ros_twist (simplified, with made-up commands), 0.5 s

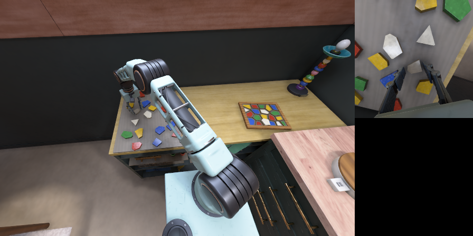R 582 357 861, 0 0 -100, -56 83 0, 58. Base. Head -6 54. Camera -8 128 1540, 58 -6 -81, -10 -100 0

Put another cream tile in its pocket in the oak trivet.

twist: {linear: {x: 0.000, y: 0.000, z: 0.000}, angular: {x: 0.00, y: 0.00, z: -0.01}}
gripper: {position: 0.034}
cmd_vel: {linear: {x: 0.000, y: 0.000}, angular: {z: 0.000}}
head: {pan: 0.00, tilt: 0.00}
